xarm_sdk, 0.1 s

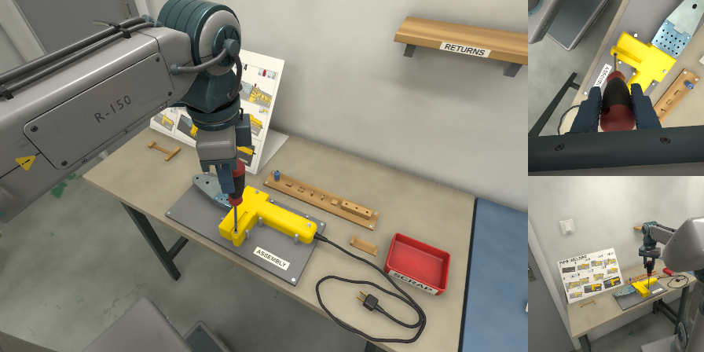R 378 69 221, 1 0 -100, 70 72 0, 32. Camera 192 -193 567, 49 46 -74, 67 -74 -3
arm.set_servo_cartesian([378.2, 69.0, 220.6, 179.7, 0.3, 135.7])
arm.set_gripper_position(249)

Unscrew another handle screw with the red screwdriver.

arm.set_servo_cartesian([378.9, 71.4, 217.5, 180.0, -0.4, 167.1])
arm.set_gripper_position(177)
